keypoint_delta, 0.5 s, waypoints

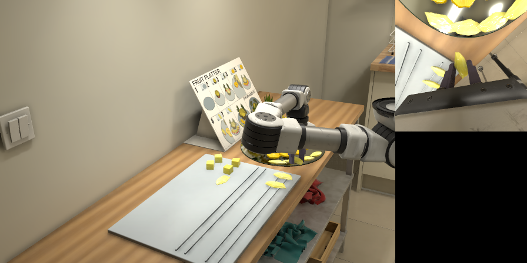R 307 663 1289, 1 100 -6, 94 1 33, 27. Base. Camera 718, -2 39 92, 100 4 0

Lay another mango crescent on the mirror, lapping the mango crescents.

R597506626494500515488500468 B500500500
